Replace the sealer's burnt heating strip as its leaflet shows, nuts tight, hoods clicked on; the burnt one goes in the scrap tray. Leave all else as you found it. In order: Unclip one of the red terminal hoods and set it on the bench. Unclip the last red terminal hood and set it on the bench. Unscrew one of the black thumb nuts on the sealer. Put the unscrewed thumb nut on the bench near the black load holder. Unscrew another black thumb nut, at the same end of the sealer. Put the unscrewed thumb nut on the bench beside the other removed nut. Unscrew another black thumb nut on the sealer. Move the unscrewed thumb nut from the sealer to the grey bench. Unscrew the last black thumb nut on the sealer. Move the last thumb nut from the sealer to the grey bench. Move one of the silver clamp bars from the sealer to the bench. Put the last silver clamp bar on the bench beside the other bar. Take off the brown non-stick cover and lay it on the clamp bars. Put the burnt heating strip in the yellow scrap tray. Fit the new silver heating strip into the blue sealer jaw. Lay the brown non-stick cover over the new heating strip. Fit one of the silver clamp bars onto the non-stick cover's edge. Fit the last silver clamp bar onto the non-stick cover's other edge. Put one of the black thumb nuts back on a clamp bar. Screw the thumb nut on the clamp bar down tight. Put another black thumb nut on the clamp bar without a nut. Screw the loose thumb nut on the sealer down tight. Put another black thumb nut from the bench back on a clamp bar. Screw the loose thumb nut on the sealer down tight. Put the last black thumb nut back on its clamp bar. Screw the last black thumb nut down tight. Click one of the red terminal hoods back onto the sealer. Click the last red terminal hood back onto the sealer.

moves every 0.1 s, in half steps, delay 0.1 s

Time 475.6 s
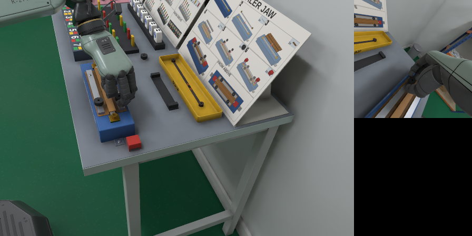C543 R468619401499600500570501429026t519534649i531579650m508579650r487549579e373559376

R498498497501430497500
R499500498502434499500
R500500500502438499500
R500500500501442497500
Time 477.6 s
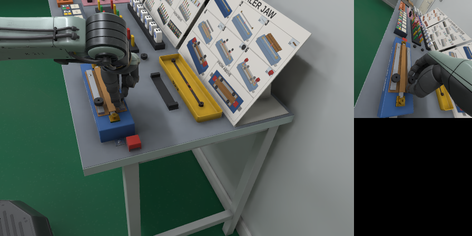C543 R468619400501600500496500600026t519534649i531579650m508579650r487549579e386556363

R503498501499416503500
R501500502498418501500t500503500i500495500m500496500
R500500500498420501500t500505500i500494500m500495500
R500498500497438502500
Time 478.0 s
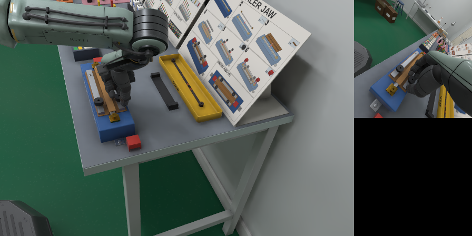C543 R469619400501600501437500578023t519535649i531577650m508577650r487549579e406544367

R500496500497468502500t500502500i499497499m500498499
Rt501508497i499494497m500496497r500500498
Rt502514495i498491496m500493496r500500496
Rt502515495
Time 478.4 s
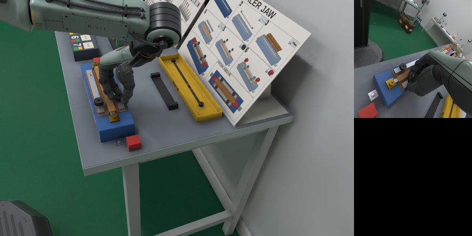C543 R469619400500600500422500562016t519539648i531575650m508574649r487549578e415537371

R500498500500516500500t503521492i498488496m499489495r500500497
R499498498500548500500t504528489i497484495m499485494r500500497
R499498498500572500500t503523492i498486496m499488495r500500497
R499498498500580500500t502519493i498488496m500490496r500501497
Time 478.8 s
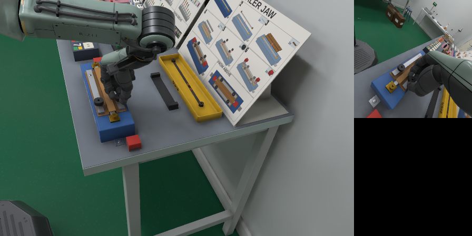C543 R469619400500600500439500579013t520541647i531574650m507573649r487549574e411541369

R497498499500582500500t502521492i498487495r500501497
R497498499502584499500t501520493i498488496r500501497
R497498499501584497500t501519493i498489496m500491496r500501497
R497498499499582498500t501518494i498490497m500492496r500501497
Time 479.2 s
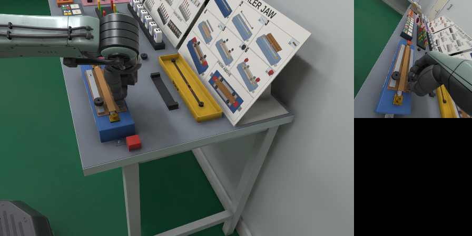C543 R468619400499600500498500600013t520541647i531573650m508573649r487550570e392553363

R498498501499578498500t501516495r500501498
R498498501501574497500t501515495i498491497m500492497r500501499
R498498501501570497500t501515495m500493497
R500498500501566497500t501514495i498492497
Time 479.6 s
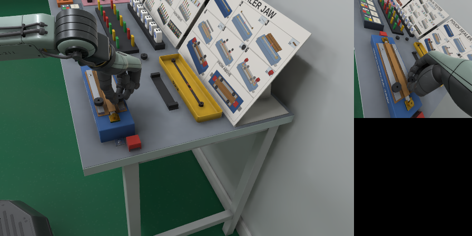C543 R468619400499600500554500584014t519540648i531574650m508573649r487551568e373561362

R500498500499562498500
R501498502499556498500
R501498502499552498500t502519494i498489497m499491496
R500496500500552500500t502522492i498488496m499490495
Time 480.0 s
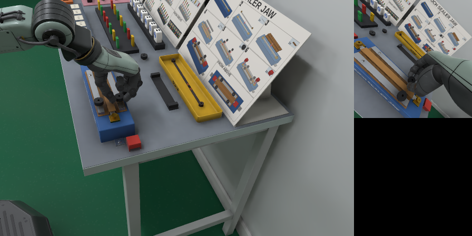C543 R468619400500600500586500551014t519540647i531574649m508573649r487551568e361563363

R500496500502550499500
R501498502501550497500t502523492i497487496m500489496
R501496502499550498500
R501496502500550500500
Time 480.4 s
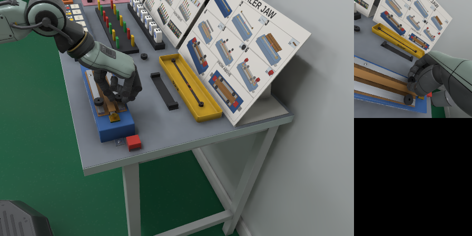C543 R468619400500600500599500514014t519540648i531573650m508573649r487551568e357564363

R501498502500552500500t502519493i498488496m499490496
R501498502498556501500t501516495i499490497m500493497
R501498502498560501500t501513496i499492497m500494497
R501498502500562500500t501511497i499493498m500495498
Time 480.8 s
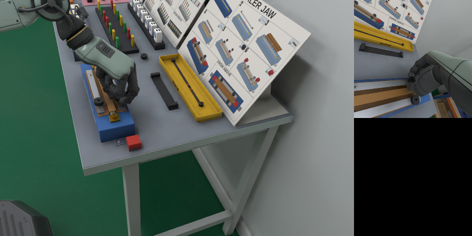C543 R468619401500600500596500472014t519539648i531573650m508572649r487551568e359563366

R501498502500566500500t501510497i499495498m500496498
R501498502499572503500t501509498
R501498502499576503500
R501498502499580503500t501511497
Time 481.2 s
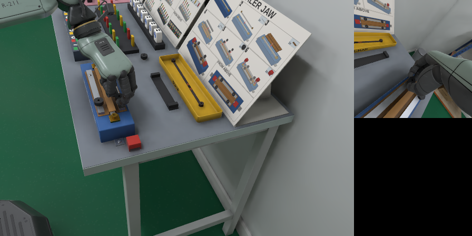C543 R468619401501600501569500427015t519539648i531573650m508573649r487551568e369561373

R501498502499582503500t502512497
R503498501499580503500t502511497
R503498501499578503500t503511497
R503498501499576503500
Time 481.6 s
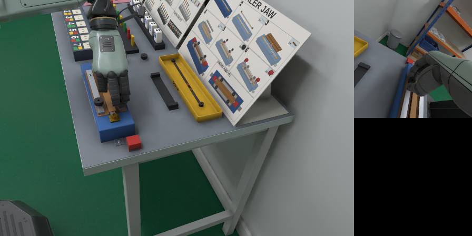C543 R469619401501600500514500401015t518539648i531573649m508574649r487551568e385554384

R503498501499562503500t502507498i499497499m500496499
R502498499501536502500t500501500i500499500m500499500
R500498500502514503500t500499500i500501500m500500499
R500498500502504503500m500500499
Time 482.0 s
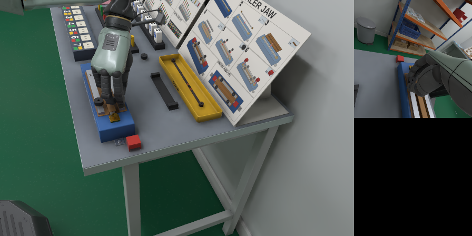C543 R469619401501600499476500403016t517538648i532574650m508575650r487551568e398545390

Rt501499500i500501500m500500499
Rt501499500i500501500m500501500
Rt501497500i500503500m500503500
hold
R500500500500488500500t500498500
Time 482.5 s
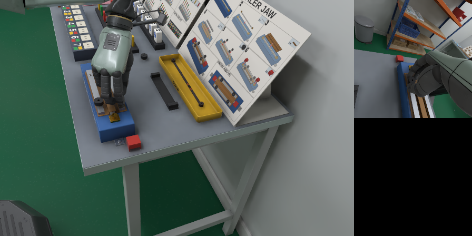C543 R469619401500600500475500403022t518536648i532576650m508577650r487551568e399544390

R498500501500456500500r500499504
R496502501500430500500t501499500i499501500r500499506
R494500499500422500500r500499506
R496500498499420498500r500499504
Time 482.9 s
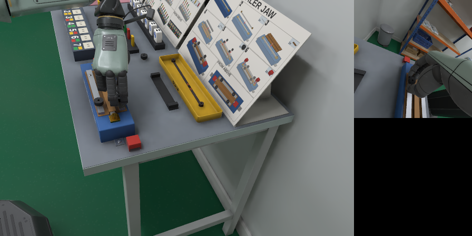C543 R469619401499600500513501401025t519534648i531578650m508579650r487550572e390550387

R497502499499418498500r500498504
R497502499500420500500r500499504
R499500498502422499500r500499504
R499500498501424497500
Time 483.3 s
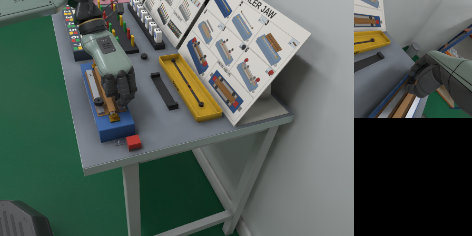C543 R468619401499600500568501426025t519534648i531578650m508579650r487549577e374559377

R496500498501428497500
R497502499502432499500r500500501
R499502498502438499500
R499500498502442499500
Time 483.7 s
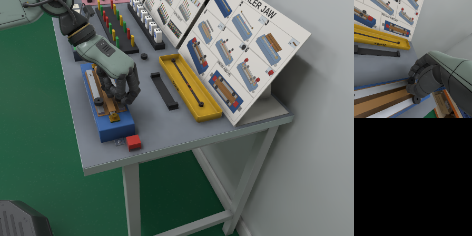C543 R468619401499600499596500472025t519534648i531578650m508579650r487548579e362563368

R499500498502444499500
R501500497502448499500
R499500498502450499500
R500500500502450499500
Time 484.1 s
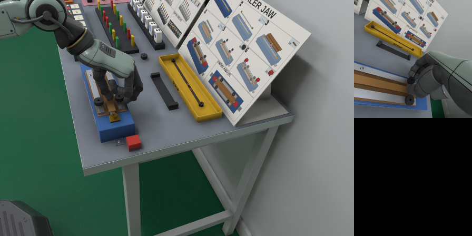C543 R468619400500600500599500514025t519534648i531578650m508579650r487548580e358563364

R502500499500452500500
R501500497500450500500
R501502497501448502500
R502500499501446502500
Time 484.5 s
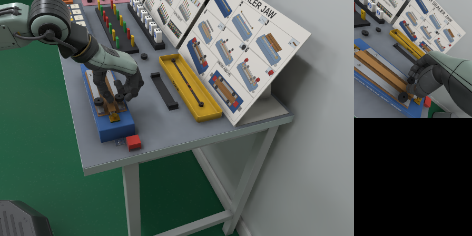C543 R468619400500600499586500551025t519534648i531578650m508579650r487548580e359563363

R502500499500444500500
R502500499500440500500
R502500499501434502500
R502500499501430502500
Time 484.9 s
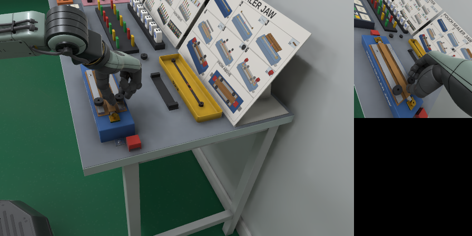C543 R468619400501600500555500584025t519534648i531578650m508579650r487548580e368562362

R502500499499426503500
R502500499499420503500
R502500499499418503500
R502500499499418503500
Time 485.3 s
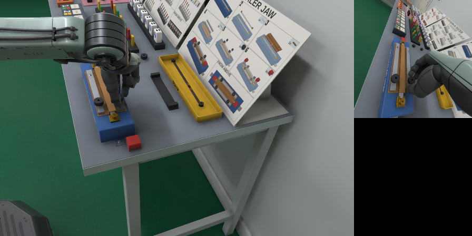C543 R469619400501600500499500600025t519534648i531578650m508579650r487548580e386556363

R502498499498416501500
R502498499498418501500t500502500i500498500m500498500
R501498502498420501500t500504500i500496500m500495500
R499498503498432501500i500501500
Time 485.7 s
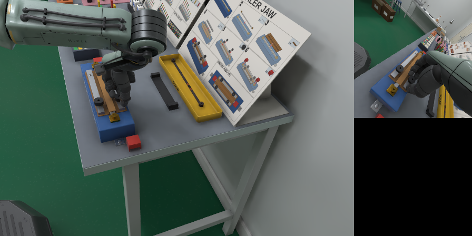C543 R469619400501600501440500580024t519535648i531578650m508578650r487548580e406545367

R498498501497462502500t500503500i500501500m500501500
R499498498t501503499i500497499m500499499
Rt502514496i499490498m500493497r500500497
R499498498500500500500t503522492i498486496m499488495r500500496
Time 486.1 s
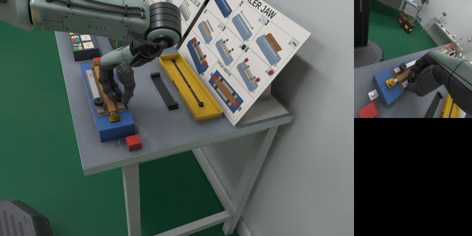C543 R469619400500600500422500563018t520539648i531576650m508576650r487548580e415537371

Rt502519494i498490497
R499500498500510500500t503523491i498488496m499488495r500500496
R499500498500540500500t502520493i498490497m500490496
R497500499500568500500i499489497m500489496r500500497
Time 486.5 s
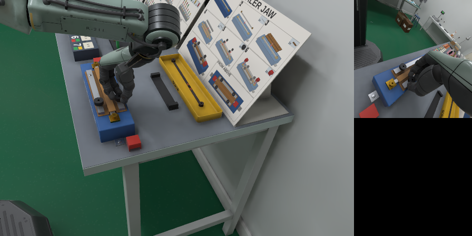C543 R469619400500600500427500568013t520541647i530574649m507574649r487548574e414538371

R497500499500580500500t502521492i498488496m500488495r500501497
R497500499500582500500t503523491i498487496m500487495r500501497
R497500499500584500500t504525491i498487496m500486495r500501497
R498500501502584499500t504524491r500501497
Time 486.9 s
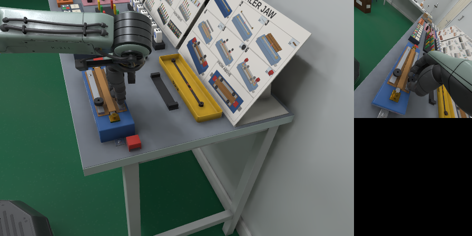C543 R469619400499600499479500598013t519541647i531573649m508574649r487549571e398550364

R497500499501582497500t503522492i498488496m499487495
R497500499499580498500t503519494i498491497m499490496r500501498
R498500501499574498500t502514496i498493498m500492497r500502499
R498500501501570497500t502511497i498494498m500493497
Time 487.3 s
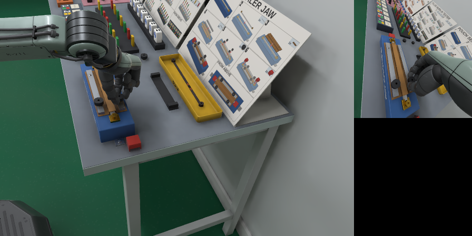C543 R468619400499600500540501592013t519541648i531573650m508573650r487551568e378559362

R498500501501566497500t502509498i499496499m500494498
R500500500500562500500t502508498m500495498
R500500500500558500500t502507498i499497499m500496498
R498500501499556498500t502506498
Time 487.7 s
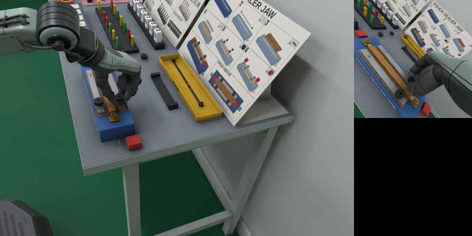C543 R468619400499600500579500562015t519540648i531573650m508574650r487552568e364563363

R498500501499552498500t501505498i499497499
R500500500499550498500t501508498i499496499m500495498
R500500500499550498500t502513496i499493498m500493497
R498500501499550498500t502518494i498491497m500491496
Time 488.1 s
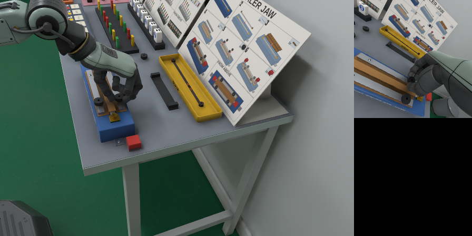C543 R468619400500600500597500525015t520539648i531574650m508574650r487552568e358563363

R501500502500550500500t502518494
R501500502500552500500t502517495
R501500502500554500500
R501500502500558500500m499491496
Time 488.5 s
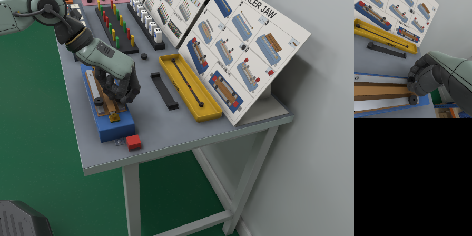C543 R468619400500600500599500485014t519540648i531573650m508573649r487552568e358563365

R501500502498562501500
R501500502498566501500t502516495m499492497
R503500501501572502500t502514495i499492497m500492497
R503500501501576502500t502514496i499493498
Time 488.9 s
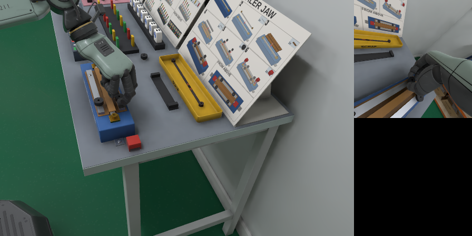C543 R468619401501600500580500440014t519540648i531573650m508573649r487552568e365562370

R503500501498578501500t502514496m500493497
R503500501499580503500t503515495
R503500501499580503500
R503500501499580503500
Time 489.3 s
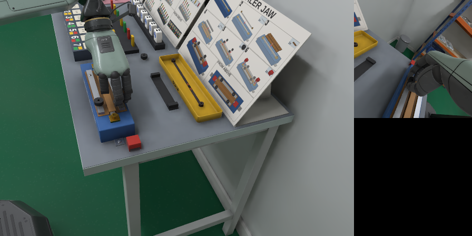C543 R468619401501600500531500405014t519540648i531572650m508573649r487552568e380556381

R503500501501576502500t503514496i499494498
R502498499501566502500t502510497i499496498m500495498
R502498499502542503500t501503500i500499500m500498500
R502500499502518503500t500499500i500501500m500501500
